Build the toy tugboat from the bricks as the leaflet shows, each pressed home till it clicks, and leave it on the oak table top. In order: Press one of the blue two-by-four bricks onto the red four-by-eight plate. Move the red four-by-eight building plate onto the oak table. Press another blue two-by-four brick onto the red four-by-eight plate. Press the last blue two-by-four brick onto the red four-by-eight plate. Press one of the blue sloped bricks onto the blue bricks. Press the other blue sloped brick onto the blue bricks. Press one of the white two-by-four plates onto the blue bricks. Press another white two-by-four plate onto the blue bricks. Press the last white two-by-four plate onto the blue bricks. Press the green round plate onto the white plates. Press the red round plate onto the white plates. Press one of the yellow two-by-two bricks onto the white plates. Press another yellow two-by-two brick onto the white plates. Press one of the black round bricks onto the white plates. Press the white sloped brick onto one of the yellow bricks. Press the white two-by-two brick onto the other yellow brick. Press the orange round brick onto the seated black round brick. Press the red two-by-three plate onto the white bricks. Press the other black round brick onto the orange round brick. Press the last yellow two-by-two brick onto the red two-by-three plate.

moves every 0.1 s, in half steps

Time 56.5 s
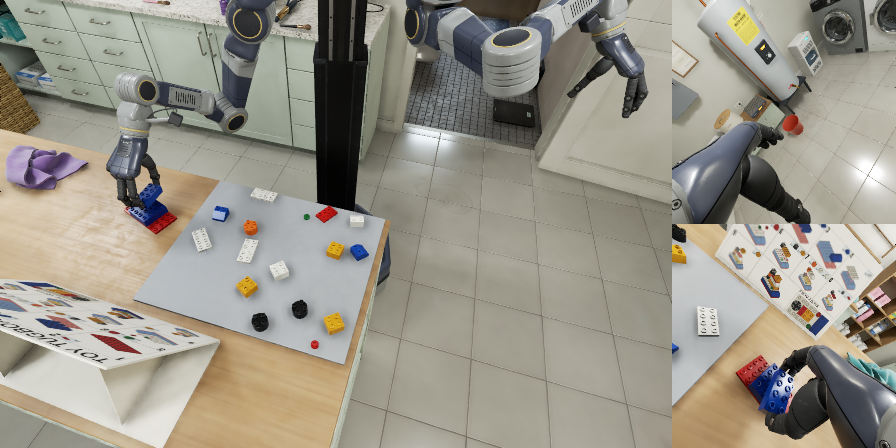C550 R389663409501600500468500405058t515511624i524583625m506583625r490542556l478542551e425658488 L652613436500600500424500565096t515512623i521394624m504394625r487393622l472396602e579578408

R455500511500536500500
R457500511499534502500
R462500511499530502500
R471506508500524500500
R481510505502516501500
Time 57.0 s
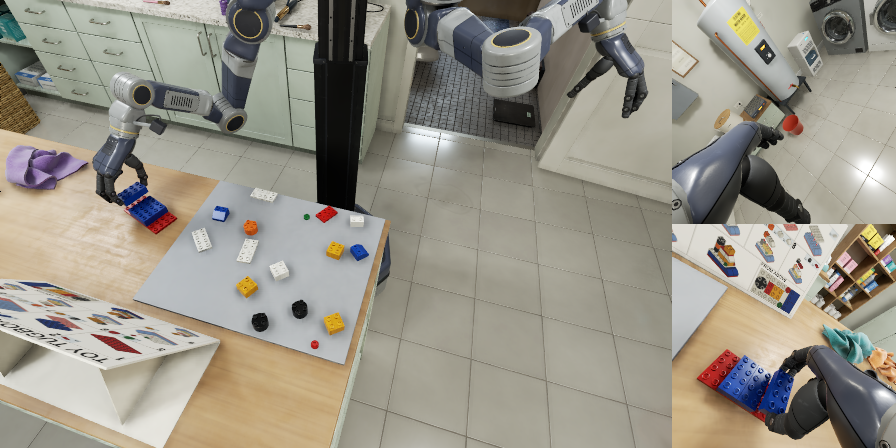C550 R379664411501600500443500418058t515511624i524583625m506583625r490542556l478542551e425658487 L652613436500600500424500565096t515512623i521394624m504394625r487393622l472396602e579578408

R492508503
R499502502500502500500
hold
hold
R500502504
R500506504
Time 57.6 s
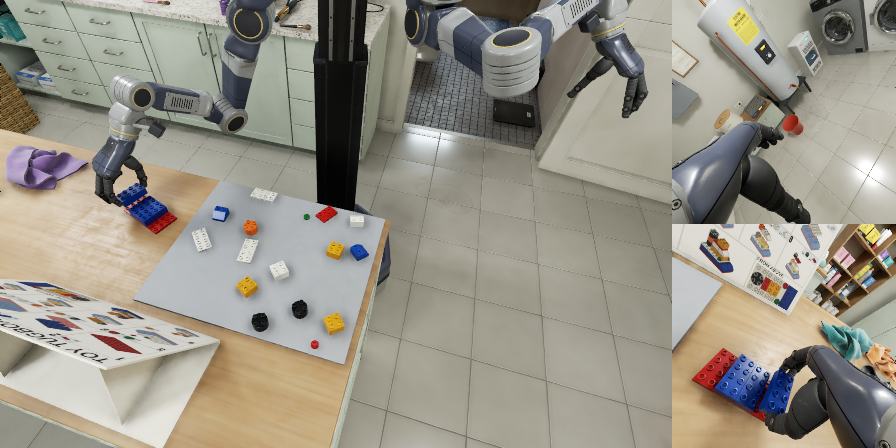C550 R378665411500600500441500419058t515511624i524583625m506583625r490542556l478542551e426658487 L652613436500600500424500565096t515512623i521394624m504394625r487393622l472396602e579578408

R500512504
R501516503
R501516503
R499516502
R500512500
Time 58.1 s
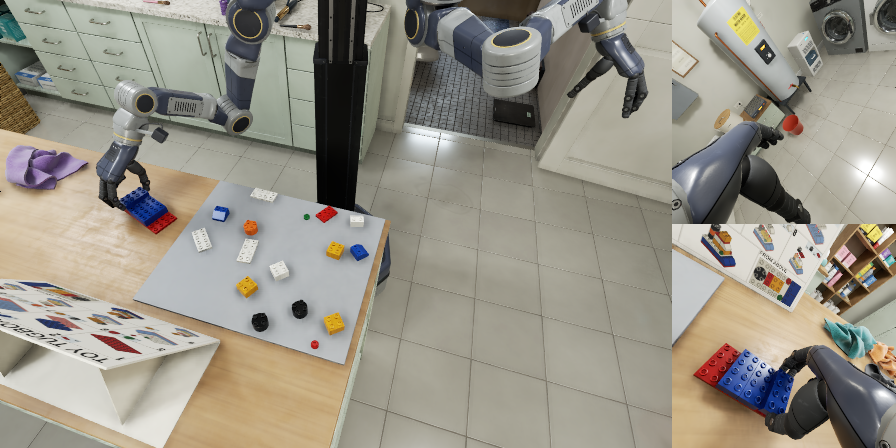C550 R379669411500600500441500419058t515511624i524583625m506583625r490542556l478542551e429659487 L652613436500600500424500565096t515512623i521394624m504394625r487393622l472396602e579578408

R502506501
R502504501
R501504503498500499500
hold
R499502502
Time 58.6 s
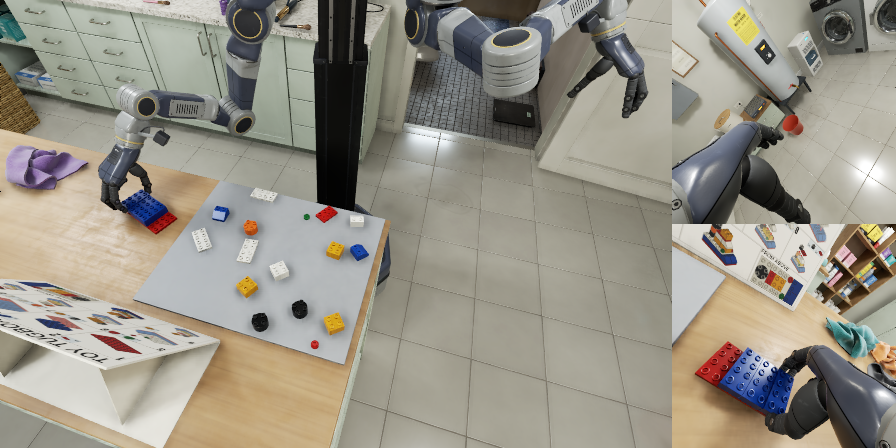C550 R379671411501600499441500419058t515511624i524583625m506583625r490542556l478542551e431660487 L652613436500600500424500565096t515512623i521394624m504394625r487393622l472396602e579578408

R499504502
R499504502
R499510502
R499516502
R499520502
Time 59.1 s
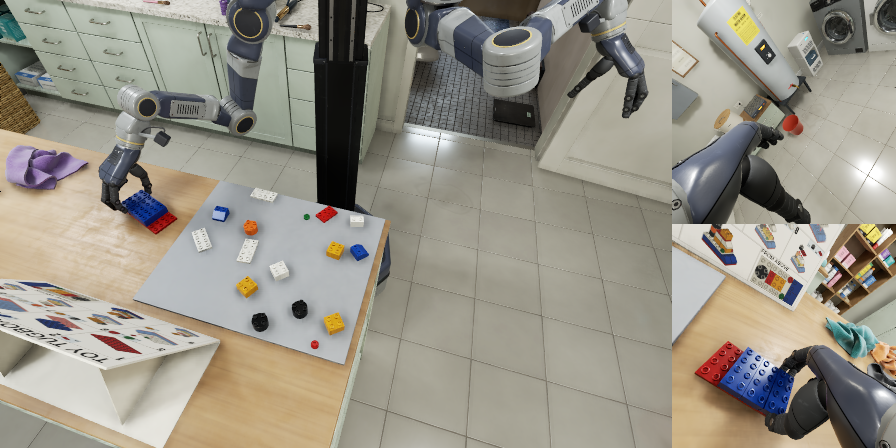C550 R379671411500600499441499419058t515511624i524583625m506583625r490542556l478542551e431660487 L653613436500600500424500565096t515512623i521394624m504394625r487393622l472396602e579578408

R499526502
R499530502
R499532502
hold
R501526503
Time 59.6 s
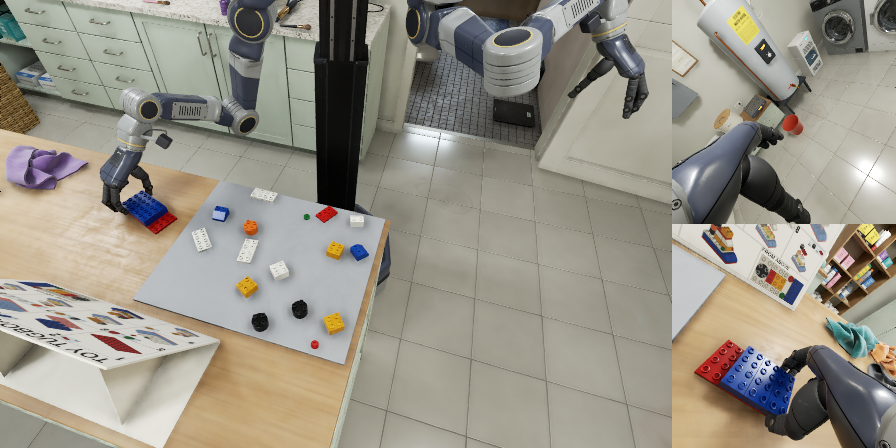C550 R379673411499600498441498419058t515510624i524583625m506582624r490542556l478542551e433661487 L653614436500600499424500565096t515512623i521394624m504394625r487393622l472396602e579578408

R501518503
R501508503e494500504
R501506503
hold
hold
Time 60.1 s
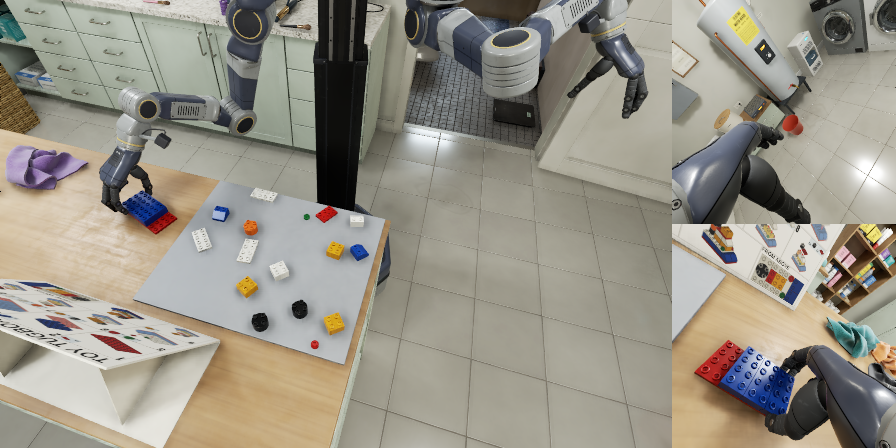C550 R379672411500600499441499419058t515510624i524583625m506582624r490542556l478542551e431661488 L652613436500600500424500565096t515512623i521394624m504394625r487393622l472396602e579578408

hold
R501504503t501526496i499488499m500488498
R501500503t500509500i500496500m500496500
Rt500499500i500501500m500501500
R499500502t500498500i500502500m500502500
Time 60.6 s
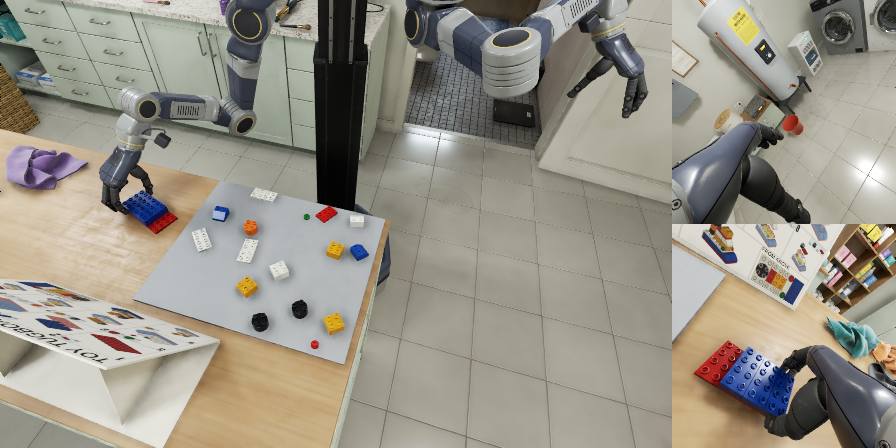C550 R379672411501600499441500419061t515508624i524584625m506584624r490542556l478542551e431660488 L652613436500600500424500565096t515512623i521394624m504394625r487393622l472396602e579578408

R499498502t500498500i500503500m500503500
R499492502t500497500i500504500m500504500
R501472503t500492500i500508500m500508501r500500503l500499504
R509452499500498500500t500494500i500505500m500505501r500499504l500499503
R540458490500490500500t500497500r500498507l501498506
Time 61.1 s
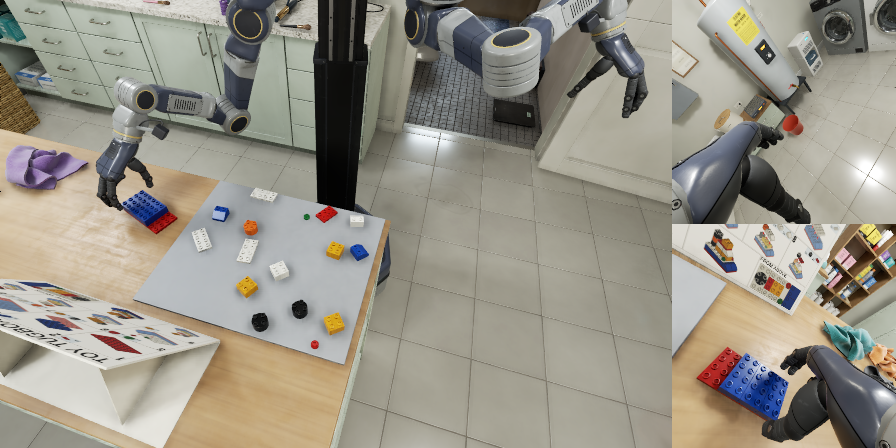C550 R381665411500600499443500418076t515501624i524592625m506592625r490541560l478541554e427659487 L652613436500600500424500565096t515512623i521394624m504394625r487393622l472396602e580578408

R574474481500482500500r500499505l500499503
R595488475500476500500t500501500r500499505l500500503
R603496473500476500500r500500502l500500502e523508496
R603500473500476500500r500500502e522506498
R603500473500476500500
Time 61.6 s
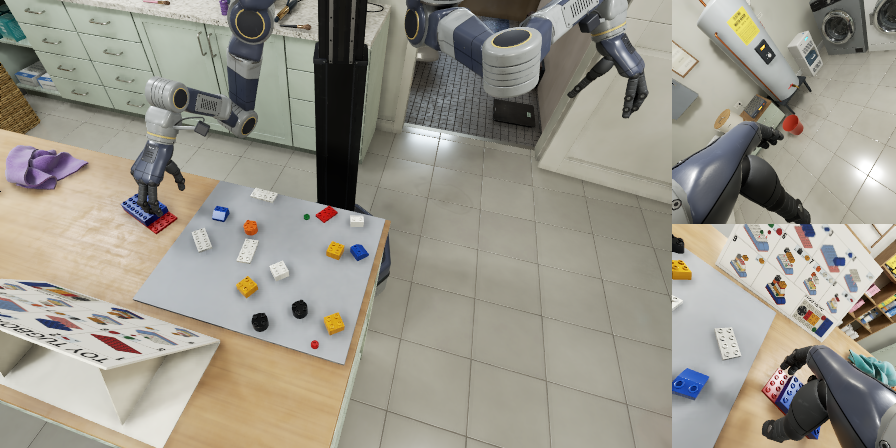C550 R407663403500600500462500408075t515501624i524591625m506591625r490540566l478540558e432661486 L652613436500600500424500565096t515512623i521394624m504394625r487393622l472396602e579578408

R604500474501474498500l501500501
R604500474501474498500
R603498473500476500500
R603498471498476499500e487496482
R603500471498474499500
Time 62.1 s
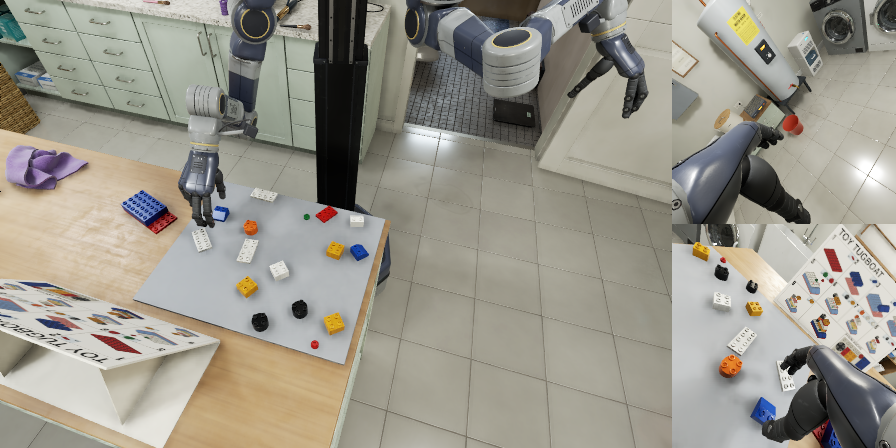C550 R437663395500600500485500401075t515501624i524591625m506591625r490540566l479540559e434661482 L653613436500600500424500565096t515512623i521394624m504394625r487393622l472396602e579578408

R603500473500476500500
R603500473501476498500
R603500473499474497500
R603500473498474499500e476482439
R603498473498476499500e480478430
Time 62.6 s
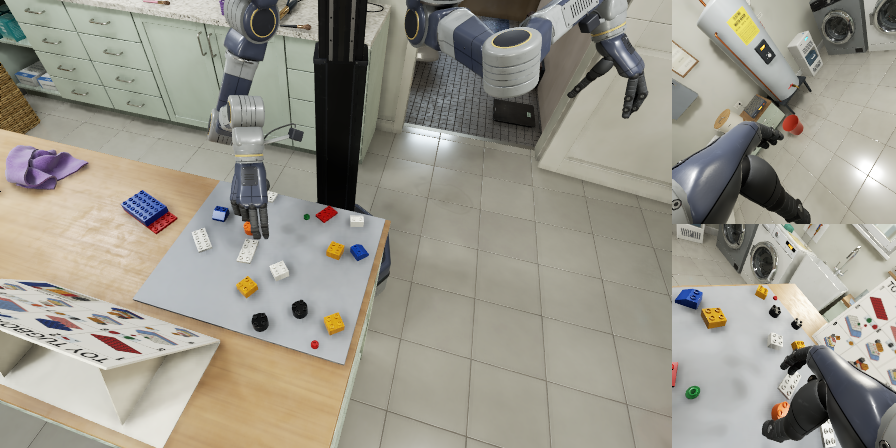C550 R466663388499600500509500400075t515501624i524591625m506591625r490540566l479540559e428658468 L652613436500600500424500565096t515512623i521394624m504394625r487393622l472396602e579578408

R603498473501476498500e490476425
R603498473501476498500e503474426
R603498473498476499500e512472425
R603500473498476499500e520472426
R603500473499476497500e527470429
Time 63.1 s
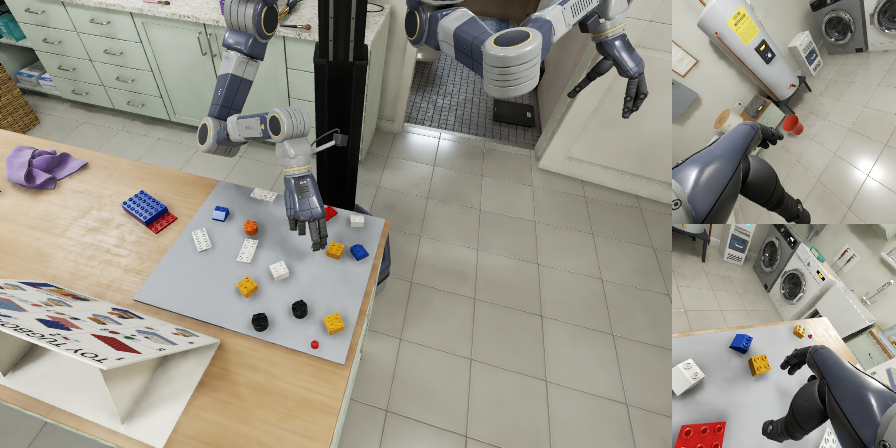C550 R495663380499600501532501405075t515501624i524591625m506591625r490540566l479540559e429650447 L653613436500600500424500565096t515512623i521394624m504394625r487393622l472396602e580578408

R601498472499476497500e534468434
R593498476498476499500e538468440
R581500478498478499500e538472450
R560508484499486497500e529482470
R536514490499492497500
